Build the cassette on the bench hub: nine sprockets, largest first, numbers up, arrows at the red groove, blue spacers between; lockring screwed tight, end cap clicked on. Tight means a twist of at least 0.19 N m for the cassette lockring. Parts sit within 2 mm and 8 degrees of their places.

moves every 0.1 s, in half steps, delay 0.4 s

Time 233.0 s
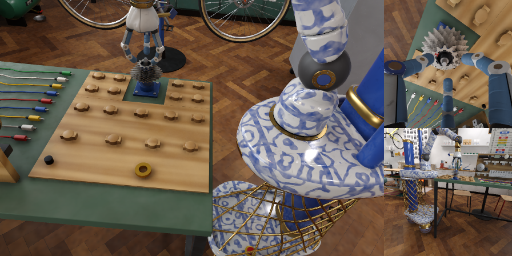C545 R474603423500600500498500400050t500467646i529517647m471516647e543507396

R510506396
R512508398500502498500
R512510398
R512514398
R510516398e498502464
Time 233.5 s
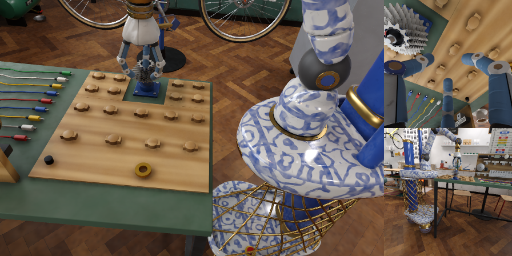C545 R476601398499600500498500400050t500467646i529517647m471516647e549503388

R512520398
R512524400498502500500
R510530404
R510540412
R508552422
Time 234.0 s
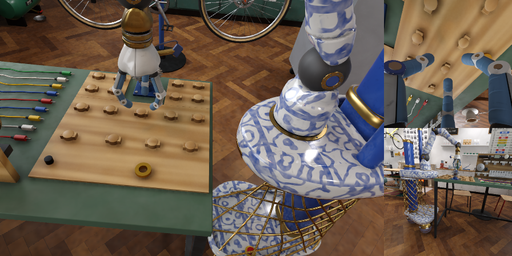C545 R479604371500600500497500400050t500467646i529517647m471516647e550503379

R506554444
R504548468
R502532488
R502514498
hold
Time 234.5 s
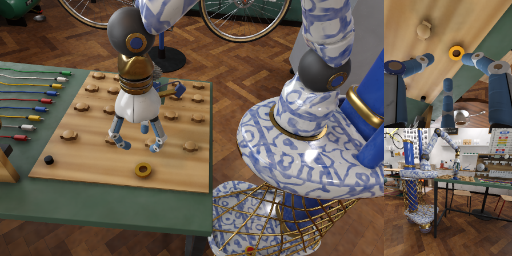C545 R481614346500600500496500400050t500467646i529517647m471516647e545506370

hold
hold
hold
hold
R498498502
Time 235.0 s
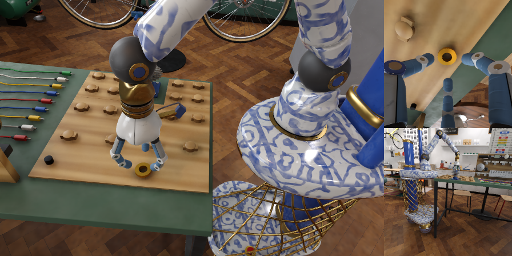C545 R482621342500600500496500400050t500467646i529517647m471516647e541509368

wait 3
R500516500
R500532500
R500542500
R500542500
R500532500
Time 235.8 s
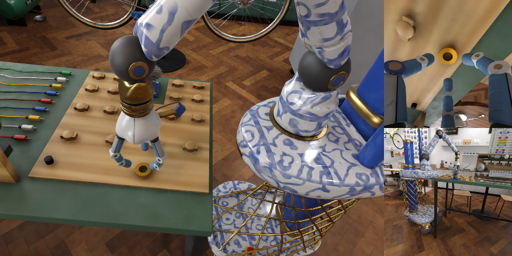C545 R482621342500600500496500400050t500467646i529517647m471516647e541509368

R500518500
hold
hold
R500500500
hold
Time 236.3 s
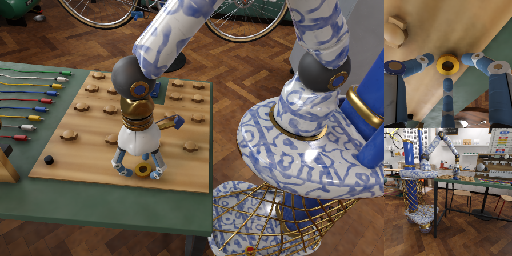C545 R482630342500600500496500400050t500467646i529517647m471516647e536512366

Rt500502500i498498500m503498500
Rt500508500i493496500m508496500
Rt500512500i490494500m510494500
Rt500503499i495497498m505497498
Rt500507497i490494495m510494495
Rt500512495i484491492m516491492
R500496500t500513495
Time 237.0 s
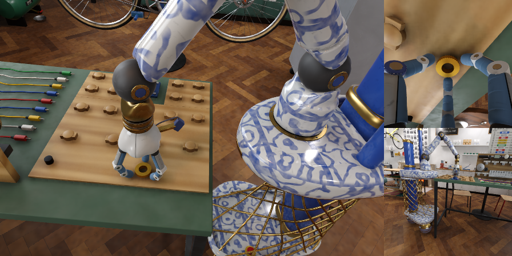C545 R482631342500600500496500400044t500470646i526515647m474515647e536513366

R500480500
R500460502
R500432506m514491493
R498412516
R494414544
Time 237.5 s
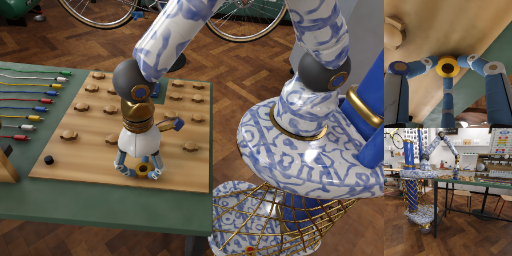C545 R482631342500600500496500400035t500474646i522513646m479512646e536513366

R492426572
R490444592
R490460600
R488472606
R488478610
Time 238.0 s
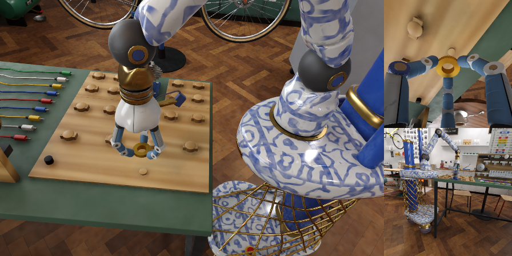C545 R481614346499600500496500400034t500474646i522513646m479512646e545506371

R488484610502500500500
R488488610
R488492610
R488494610
R488496610i486490494m514491494
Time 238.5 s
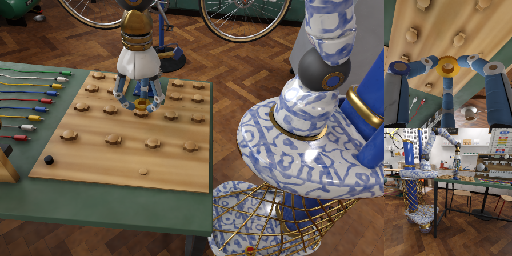C545 R479603373500600499496499400034t500474646i522513646m479512646e550502380

R488498610
R488500608
R490500600
R492500578
R494500554
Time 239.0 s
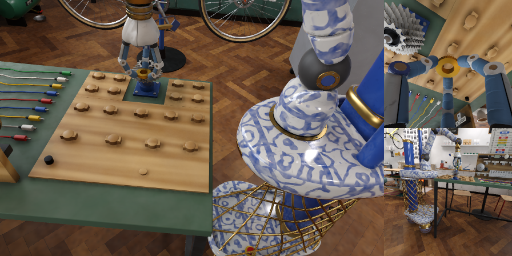C545 R476601402500600499496499400034t500474646i522513646m479512646e548504389

R498500528i484492493
hold
hold
hold
hold
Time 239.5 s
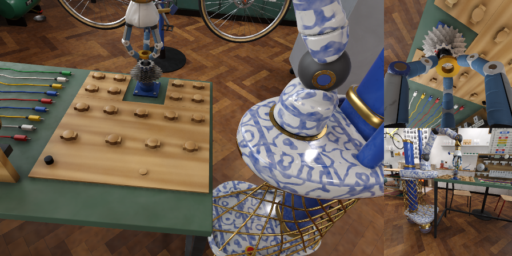C545 R474601425500600499496499400034t500474646i523512646m479512646e543508397

R498510498
R498520498
R500524498
R500522500
R500518500
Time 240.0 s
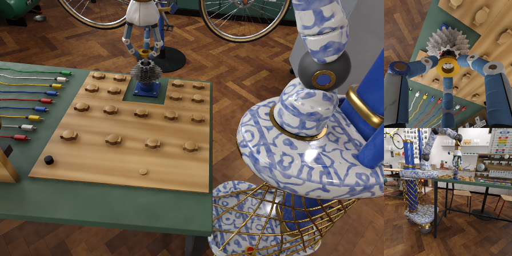C545 R474601426500600500496500400034t500474646i522512646m479512646e543508397

R500514500
R500508500
R500504500m513490493
hold
hold
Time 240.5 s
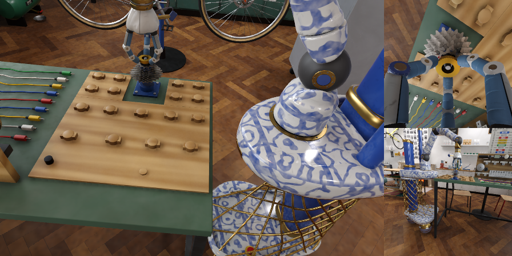C545 R473606426500600500496500400034t500474646i522512646m479512646e541509398

Rm512491494
hold
Rt500509496i488494495m509494496
R500500500500496500500t500503499i496498499m503498499
R500500502500486500500t500499500i501500500m499500500
R500496502500458500500t500499500i501501500m499501500
R500494500500428500500t500498500i501500500m499501500
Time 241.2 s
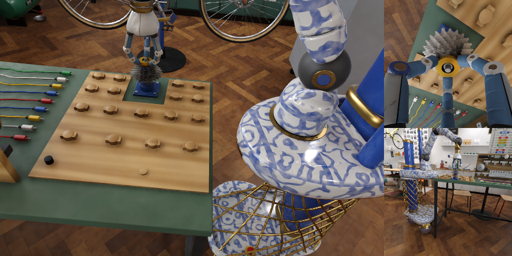C545 R474608426500600500496500400034t500474646i522512646m479511646e541509398

R500492500500414500500e506498508
R500492500500412502500t500499500
R500492500500412502500
R500494502500418500500t500501500
R500496500500446500500i501500500m498501500
